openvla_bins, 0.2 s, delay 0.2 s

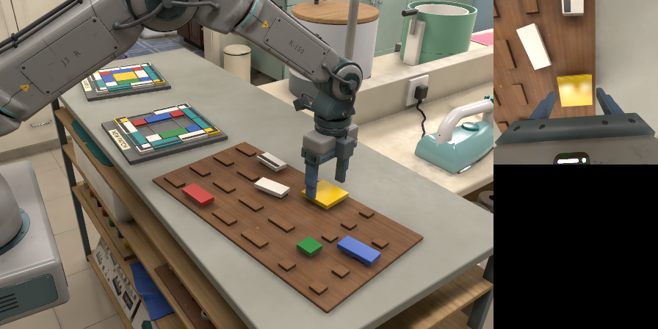R 159 38 955, 0 86 50, 75 -33 57, 79. Base. Camera 561, 0 -86 -51

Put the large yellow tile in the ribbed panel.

128 129 129 128 128 128 184 128 128 128
